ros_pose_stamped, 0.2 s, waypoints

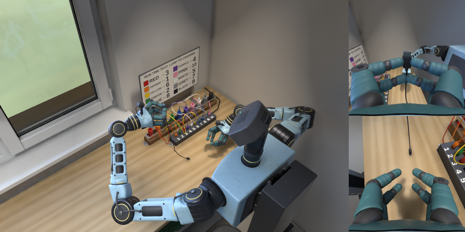R 392 -183 97, 16 67 -72, 97 -24 0, 21, tips 19 -19 131, 19 19 131, -19 19 131, -19 -19 131. L 432 81 470, -17 -99 0, -99 17 0, 10, tips 19 13 108, 19 -13 108, -19 -6 109, -19 6 109. Base. Camera -267 610 1294, 55 -45 -70, -64 -77 -2
right_pose: {position: {x: 0.3918, y: -0.1835, z: 0.0967}, orientation: {x: -0.729, y: -0.574, z: -0.293, w: 0.231}}
right_gripper: {position: 0.0211}
right_thumb: {thumb_x: 0.0187, thumb_y: -0.0185, thumb_z: 0.1309}
right_index: {index_x: 0.0186, index_y: 0.0188, index_z: 0.1313}
right_middle: {middle_x: -0.0186, middle_y: 0.0188, middle_z: 0.1313}
right_ring: {ring_x: -0.0186, ring_y: -0.0189, ring_z: 0.1313}
left_pose: {position: {x: 0.4320, y: 0.0814, z: 0.4701}, orientation: {x: 0.456, y: -0.541, z: 0.456, w: 0.540}}
left_gripper: {position: 0.0102}
left_thumb: {thumb_x: 0.0186, thumb_y: 0.0133, thumb_z: 0.1081}
left_index: {index_x: 0.0186, index_y: -0.0131, index_z: 0.1081}
left_middle: {middle_x: -0.0186, middle_y: -0.0064, middle_z: 0.1091}
left_ring: {ring_x: -0.0186, ring_y: 0.0060, ring_z: 0.1092}
base: {forward: 0.0000, left: 0.0000, turn_left: 0.000}

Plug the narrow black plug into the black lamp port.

right_pose: {position: {x: 0.3890, y: -0.1552, z: 0.0783}, orientation: {x: -0.707, y: -0.594, z: -0.294, w: 0.247}}
right_gripper: {position: 0.0205}
right_index: {index_x: 0.0186, index_y: 0.0182, index_z: 0.1313}
right_middle: {middle_x: -0.0186, middle_y: 0.0180, middle_z: 0.1312}
left_pose: {position: {x: 0.4325, y: 0.0851, z: 0.4646}, orientation: {x: 0.456, y: -0.542, z: 0.455, w: 0.540}}
left_gripper: {position: 0.0000}
left_thumb: {thumb_x: 0.0186, thumb_y: 0.0115, thumb_z: 0.1072}
left_index: {index_x: 0.0186, index_y: -0.0109, index_z: 0.1070}
left_middle: {middle_x: -0.0186, middle_y: -0.0026, middle_z: 0.1066}
left_ring: {ring_x: -0.0186, ring_y: 0.0022, ring_z: 0.1067}
